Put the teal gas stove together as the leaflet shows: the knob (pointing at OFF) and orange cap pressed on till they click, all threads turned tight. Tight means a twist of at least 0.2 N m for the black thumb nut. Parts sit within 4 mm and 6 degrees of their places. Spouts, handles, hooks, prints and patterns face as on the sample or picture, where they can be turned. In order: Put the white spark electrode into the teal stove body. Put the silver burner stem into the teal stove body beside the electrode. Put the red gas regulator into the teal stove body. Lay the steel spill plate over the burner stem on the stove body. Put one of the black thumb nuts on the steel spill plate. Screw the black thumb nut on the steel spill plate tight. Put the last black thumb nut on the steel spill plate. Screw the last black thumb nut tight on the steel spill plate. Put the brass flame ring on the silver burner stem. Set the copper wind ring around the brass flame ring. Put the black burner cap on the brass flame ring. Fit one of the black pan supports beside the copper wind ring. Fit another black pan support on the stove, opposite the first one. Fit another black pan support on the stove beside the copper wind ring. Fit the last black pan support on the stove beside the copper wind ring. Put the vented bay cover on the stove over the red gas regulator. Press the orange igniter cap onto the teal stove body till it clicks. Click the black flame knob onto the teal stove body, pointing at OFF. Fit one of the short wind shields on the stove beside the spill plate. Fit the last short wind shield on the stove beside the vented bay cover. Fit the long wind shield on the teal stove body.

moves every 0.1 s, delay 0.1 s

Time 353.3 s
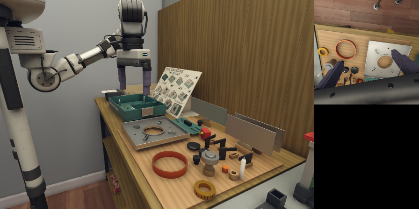C517 R480532386500600501428499569110e453490470

hold
B501497498
B505491492
B509481483
B513472475
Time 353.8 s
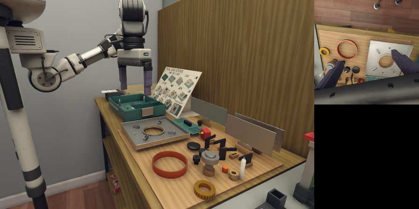C517 R482531383500600501429500570110e455490469

B516465469
B518462466
B518461465
B516464468
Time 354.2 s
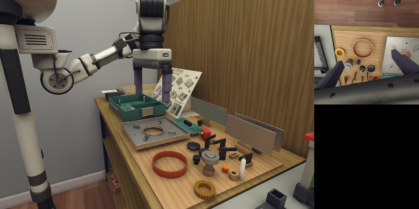C517 R497532365500600501435499576110e475490454

B514469472
B511477479
B507486487
hold
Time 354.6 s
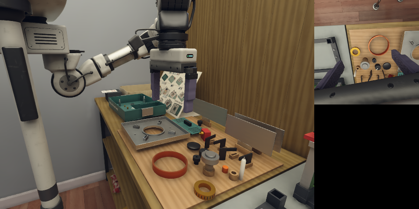C517 R508532349500600501441499581110e494490438

hold
hold
hold
hold
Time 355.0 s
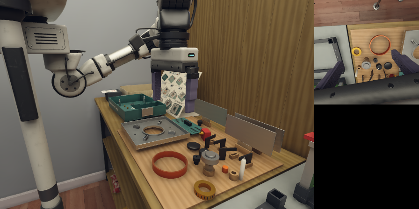C517 R508532349500600501442500581110e496490437

hold
hold
R501497508500502500500
R503493517500505500500
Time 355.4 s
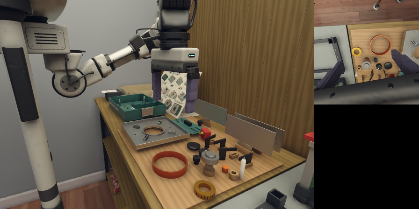C517 R508532349500600501442499581110e496490437

R506487531500510500500
R508482543500514500500
R510478553500516500500
R510477557500517500500e475504540
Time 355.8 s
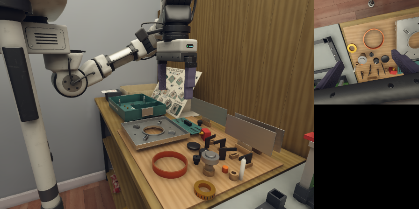C517 R510526363501600501455500589110e493492446

R510478555500517500500e472498536
R509479549500516500500e470491530
R507484537500512500500e474488521
R504490525501508500500e483492513
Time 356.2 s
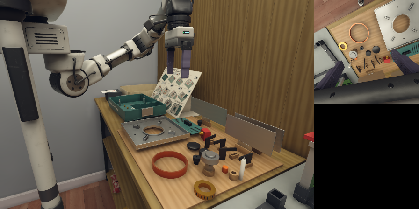C517 R514517384500600500476501597110e482492460

R502495512501504500500e493497506
R501498504e498500502
hold
hold
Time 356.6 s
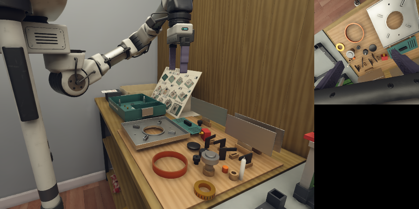C517 R515515389500600500482500598110e477490464

R500500500500500500460
R500500500500500500460
R500500500500500500460
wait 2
R500501500500500500460
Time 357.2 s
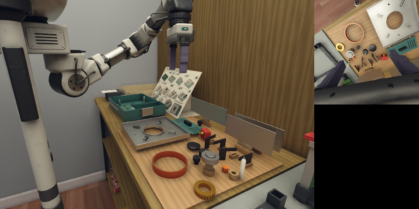C517 R515515389500600500482500598096e477490464

R500501500500500500460
R500500500500500500460
R500500500500500500460
R500500500500500500468
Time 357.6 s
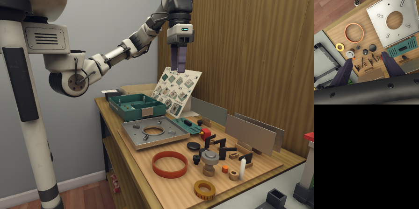C517 R515515389500600500482500598060e477490464

hold
hold
hold
hold
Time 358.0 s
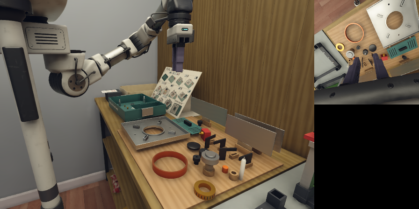C517 R515515389500600500482500598030e477490464

hold
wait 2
R505505496
R512511491
R522520484
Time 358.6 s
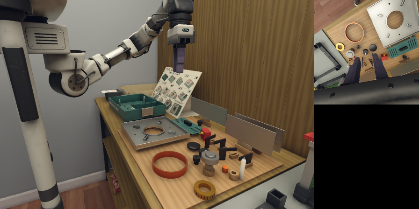C517 R516516388500600500482500598028e478491464

R529527478
R535534474
R538537472500500500500
R540539470
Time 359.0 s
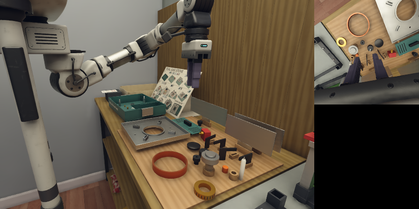C517 R528528379500600500482500598028e486494457

R541539470
R541539470
R541539470
R541539470
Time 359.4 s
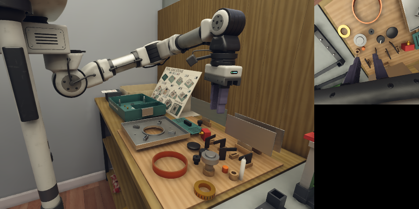C517 R545543367499600500481500598028e497501444

R539539471
R531540477
R522539484
R512533492
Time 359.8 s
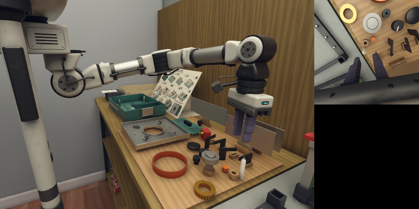C517 R559559356499600500481500598028e505510429

R504523497
R500512499500500500500
R500504500
hold
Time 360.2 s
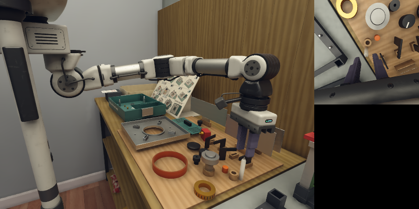C517 R561567355499600500481500598028e507515427

hold
R501507500
R502515499
R502521499
R501522499
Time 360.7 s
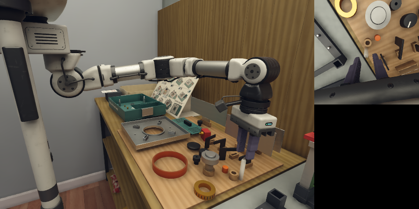C517 R562570355499600500481500598028e507516427

R500521500
R499518500
R500511500
R500504500
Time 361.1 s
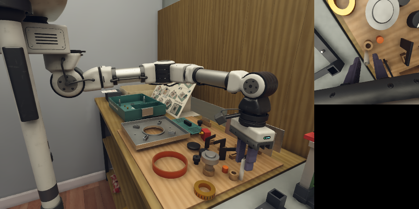C517 R562579355499600500481500598028e507520427

hold
R500500500500500500472
R500500500
hold
hold
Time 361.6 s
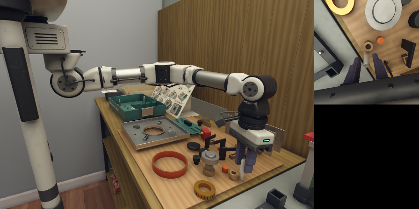C517 R562580355500600500481500598028e507521427

hold
hold
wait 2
R500492500
R500482500
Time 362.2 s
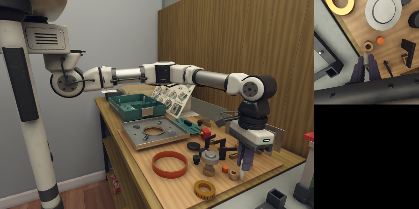C517 R562580355499600500481500598010e507521427

R499466502
R496458508500499500500
R486464524500495500500
R475478540500492500500
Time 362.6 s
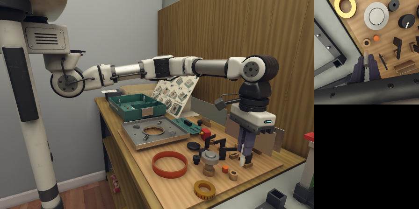C517 R561566356500600500480500598010e507515428

R468490551500490500500
R466496554500489500500
R466499554500489501500
R466499554500489501500
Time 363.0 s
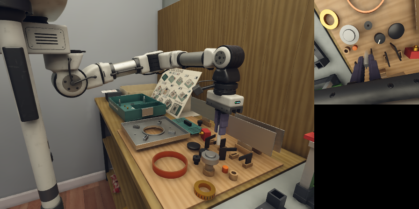C517 R548562377501600500467500594010e497511448

R466499555500489501500
R466499555500489500500
R466499554500489500500
R466499554500489501500
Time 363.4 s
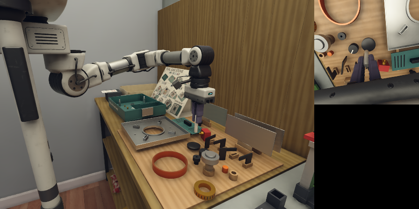C517 R534562399501600500453500588010e481510468

R466499554499489501500
R466499555500489500500
R466499555500489500500
R467499554500489501500
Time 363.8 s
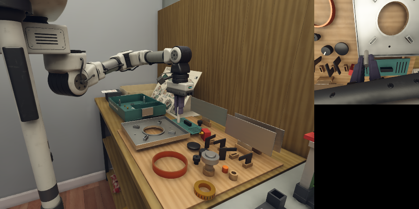C517 R520561421501600500440501580010e459510484

R467499554500489501500
R466500554500489500500
R466499554500489500500
R466499554500489500500
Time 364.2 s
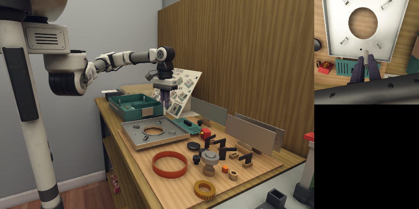C517 R507561443501600499428501569010e434512492

R467499554501489501500
R467500554501489501500
R467499554501489500500e449510495
R466499555500489500500e452509492
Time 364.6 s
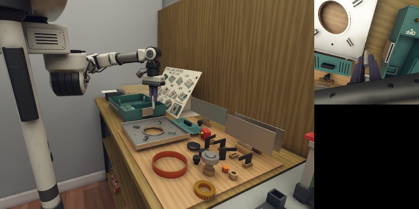C517 R493561465500600500418500557010e410515493

R466499555500489500500e456506490
R466499554500489500500e462505489
R467499553501489500500
R466500554501489500500e469493487
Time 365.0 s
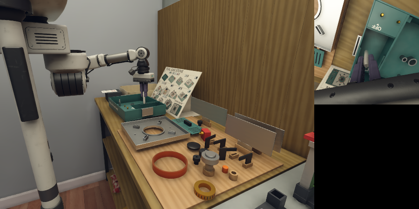C517 R479560487501600499410501544010e391518489

R466500554501489501500e471484486
R467501553500489500500e477489488
R472509544500491500500
R479518534500493500500
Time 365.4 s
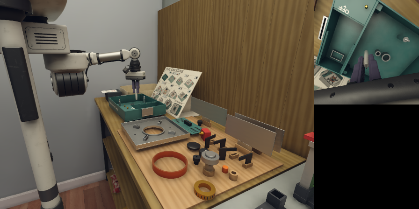C517 R466561509501600499404501529010e380515484

R489522519
R496520507
R500512500
hold
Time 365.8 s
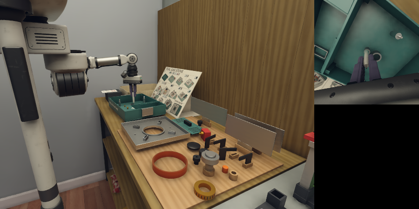C517 R462569516501600499403501525010e377519483

hold
hold
R501503502
R502506505501500501500
R502508506
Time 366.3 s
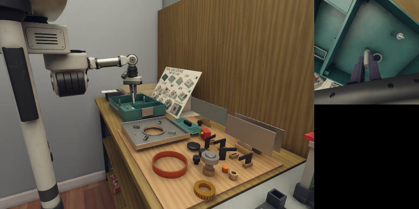C517 R462570516501600499403501525010e377520483

R502508505
R501508503
R501508501
R500505500
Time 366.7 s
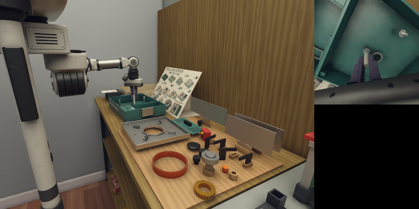C517 R462573518500600500403500525010e379521484

hold
hold
R500504500
R500509500
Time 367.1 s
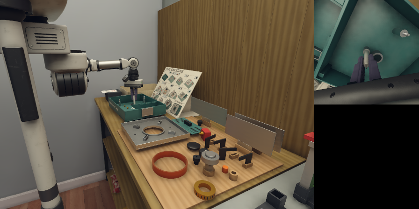C517 R463574518500600501403500525010e378522484

R500512500
R500511500500499500511
R500507500
hold
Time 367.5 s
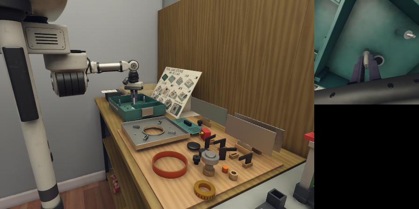C517 R463578518500600501403500525010e378523484

hold
hold
hold
hold
